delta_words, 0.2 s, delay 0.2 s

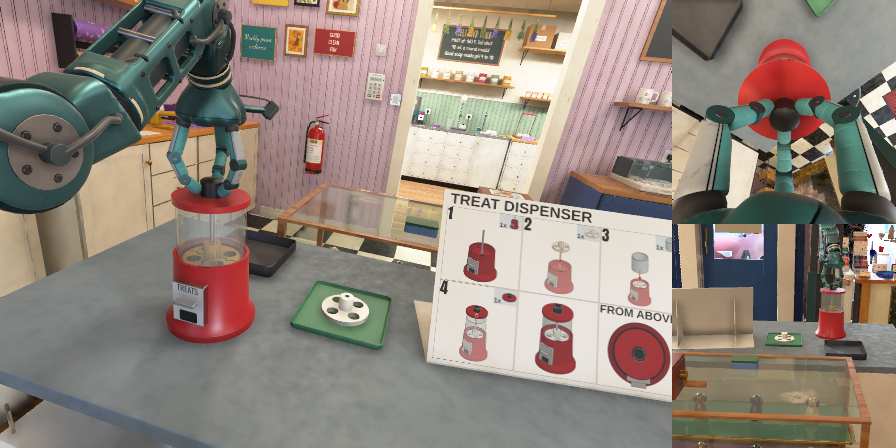R -177 164 554, 0 100 0, 0 0 -100, 30, tips 0 -23 152, 21 12 151, -20 11 151. Base. Camera 410, 4 35 94, 99 -12 0

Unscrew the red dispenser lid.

R right 1 up 1 ccw 32 close 15t500515494i483490492m518490491 B500500500
